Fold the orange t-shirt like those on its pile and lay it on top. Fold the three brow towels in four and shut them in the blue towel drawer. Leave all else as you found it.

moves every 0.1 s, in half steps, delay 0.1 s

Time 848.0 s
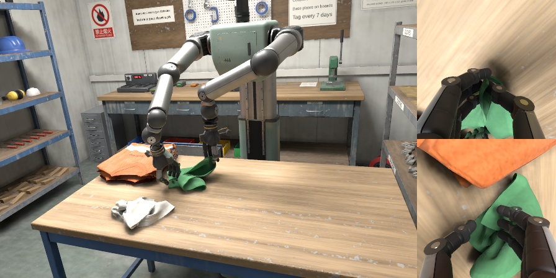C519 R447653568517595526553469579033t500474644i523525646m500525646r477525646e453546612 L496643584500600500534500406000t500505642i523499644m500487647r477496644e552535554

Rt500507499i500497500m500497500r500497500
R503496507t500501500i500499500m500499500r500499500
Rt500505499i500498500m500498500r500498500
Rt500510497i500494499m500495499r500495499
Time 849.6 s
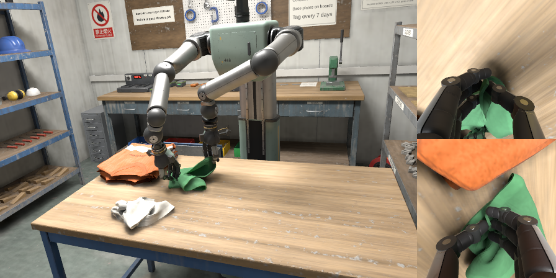C519 R448653570517595526553469579001t500494641i523508644m500513645r477508644e449545614 L496643584500600500534500406000t500505642i523499644m500487647r477496644e552535554

Rt500507497i500498500m500492498
Ri500498499r500497499
Rm500491498
Rt500508497i500498500
Rm500491497
Rr500498500
Rt500508496i500498500m500490497
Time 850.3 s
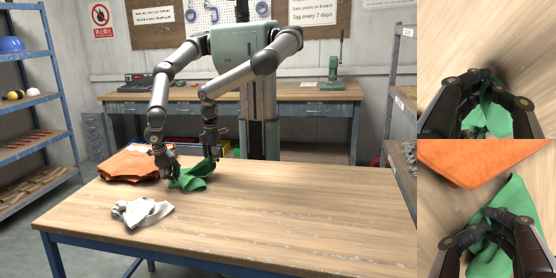C519 R448653570517595526553469579000t500495642i523504644m500513647r477504644e449544614 L496643584500600500534500406000t500505642i523499644m500487647r477496644e552535554

Rt500508496r500498500
hold
Rt500509496r500498500
R501498504m500489497
Rm500489496r500498499
R502498502t500509495i500499499m500488496r500498499
Rt500510495i500498500r500498499
hold
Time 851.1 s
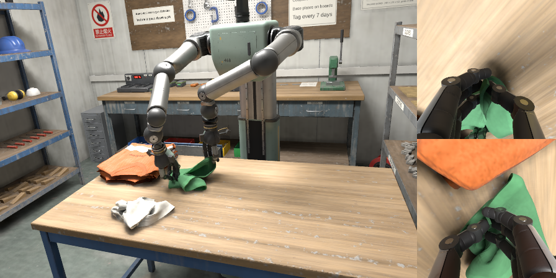C519 R448653570517595526553469579000t500496642i523502643m500513647r477503644e449545614 L496643584500600500534500406000t500505642i523499644m500487647r477496644e552535554

Ri500499500
R503490509496492501500 L502494500500504500500
R502480511490482500500r500498500 L505486497500510502500
R502468511486476501500m500487496 L505480493500514502500
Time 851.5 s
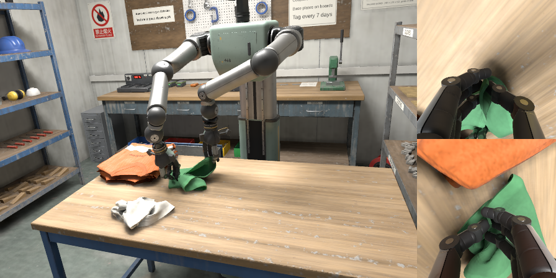C519 R448652570515596525550471582000t500496642i523501643m500513647r477502644e447544614 L497642584500600500532500405000t500505642i523499644m500487647r477496644e552534554

R504460513486474501500 L506476491500514502500
R504452511486474501500 L506472489499516504500
R504450513486474501500t500510495i500499500 L508470487499516504500
R504446511486474501500 L509468485500514502500
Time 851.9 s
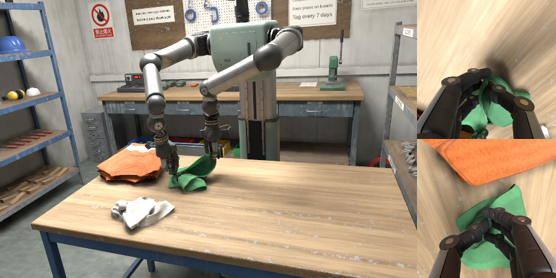C519 R448643572511598517533481592000t500496642i523501643m500513648r477501644e434535622 L497637582498600500521500402000t500505642i523499644m500487647r477496644e555530552

R504444513486474501500 L509464485500514502500
R502444513486474501500r500499500 L509462485500514502500
R502444511487474502500 L507462483500514502500
R503444509487474502500 L507462483500514502500e516466491
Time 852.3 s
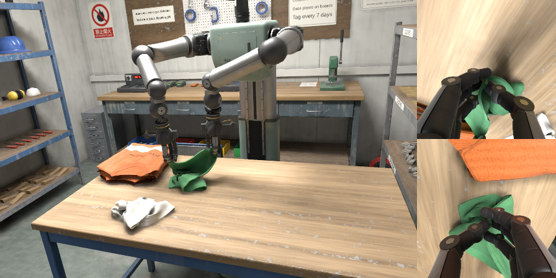C519 R449632574507599507514492599000t500496643i523500643m500513648r477500644e424526630 L499629578496600500511500401000t500505642i523499644m500487647r477496644e559525549

R503444507485474503500m500486495 L507460483500514502500
R503446507487486502500t500510495 L507458483496514501500
R503446505490504500500 L505456483491516503500
R504444503490514500500 L506452481491516504500
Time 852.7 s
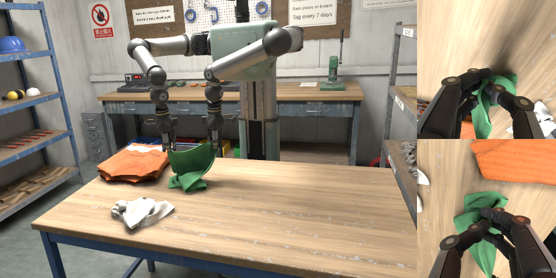C519 R449620575505600498501501600000t500496643i523500643m500513648r477500644e419518637 L500621574495600498500498400000t500505642i523499644m500487647r477496644e563517548

R506444503490516500500 L506450479491514504500
R508444503492516501500t500511494e490472521 L508446477491514503500
R508444503492516501500e492468519 L509444475489514502500
R510442502490516500500e492476519 L507440473489514504500
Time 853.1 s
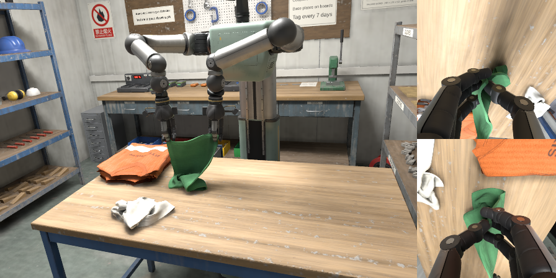C519 R449608575504599490513509599000t500496643i523500643m500513648r477500644e415512643 L501610569492599492488491401000t500504642i523499644m500487647r477496644e567509547

R510442502490516500500e492482519 L505440474491514504500
R510442502489516502500e495476517 L505438472491514503500
R509442504491516503500 L505438472489514502500i500501500
R510440502492516501500e499468514 L505438472489514502500
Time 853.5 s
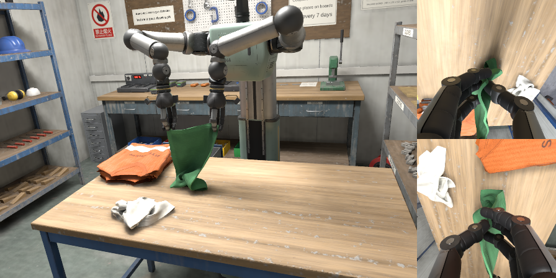C519 R451596575502598482524517595000t500496643i523500643m500513648r477500644e413507648 L501597563488598486478484404000t500504642i523499644m500487647r477496644e572500547

R512442502490514500500e503456515 L503438472491514503500
R512442502490514500500e503460515 L503440474491514504500t500490495r500502499
R510444502492516501500e502470513 L503442474489514504500
R510442500491516503500e509462508 L499442473489514504500
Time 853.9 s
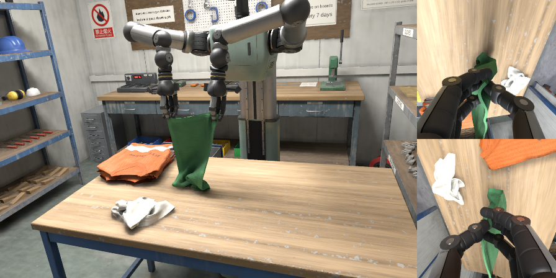C519 R453583575499597475535524591000t500496643i523500643m500513648r477500644e413498652 L502584557484597481468477408000t500504642i523499644m500486647r477497644e578492548

R510442500491514504500e515450505 L499440473491512504500
R511440498491512504500e518450503 L499438471491512504500e526456515
R511436496493512505500e522444502 L499436469491512504500e527446521
R511434496493514507500e526444501 L497434469491512506500e527458519
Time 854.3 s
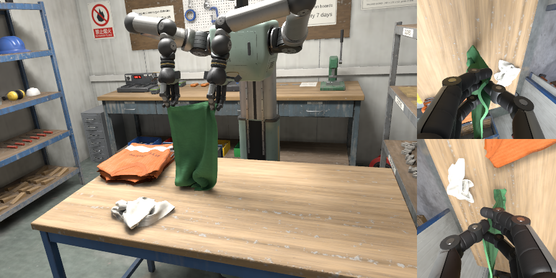C519 R454571574493595469544531585000t500497643i523500643m500513648r477500644e416489654 L501571550479595476461469413000t500504642i523499644m500486647r477497644e584484551

R511434494491514506500e528448501 L497436469493510507500e528474513
R512436492491514504500e532444504 L498436467493510507500
R510438492493514505500e532448502 L496436469491512506500
R510440492493512507500e533454500 L497440471491512504500
